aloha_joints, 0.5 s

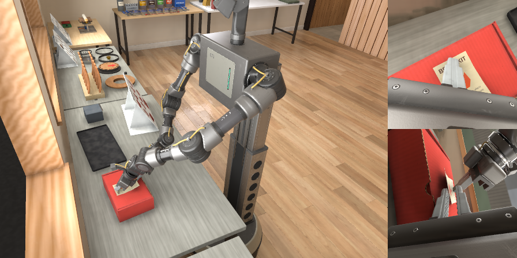R joints 21 18 -77 65 33 9 -44, 554 -46 103, 81 57 -11, 14 0 99, 15. L joints 58 2 -94 46 -26 -16 79, 657 -24 96, 45 -37 -81, -64 -77 0, 0. Torso joints 929. Base. Camera 841 986 1125, -42 -71 -57, -87 50 3
[1.011, 0.027, -1.638, 0.805, -0.462, -0.287, 1.381, 0.00, 0.374, 0.309, -1.338, 1.137, 0.582, 0.150, -0.776, 0.14, 0.929, 0.000, 0.000, 0.000]

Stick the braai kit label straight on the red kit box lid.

[1.008, 0.017, -1.641, 0.778, -0.462, -0.272, 1.376, 0.01, 0.344, 0.363, -1.344, 1.219, 0.600, 0.135, -0.795, 0.14, 0.929, 0.000, 0.000, 0.000]
